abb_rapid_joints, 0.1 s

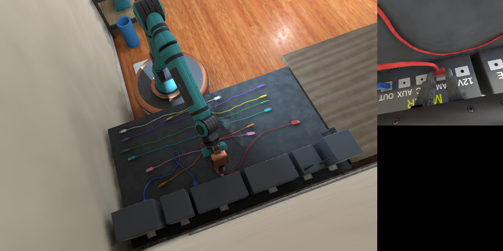R joints -29 8 110 -31 13 35, 778 367 52, 72 27 -64, -35 94 0, 19. Camera 1003 342 1133, -38 -11 -92, -3 99 -11
MoveAbsJ [-29.0,8.3,110.4,-30.8,13.1,35.4], vmax, fine, tool0;
g_MoveTo 18.9;

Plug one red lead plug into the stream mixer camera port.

MoveAbsJ [-29.0,8.8,110.3,-35.2,11.8,39.7], vmax, fine, tool0;
g_MoveTo 0.0;
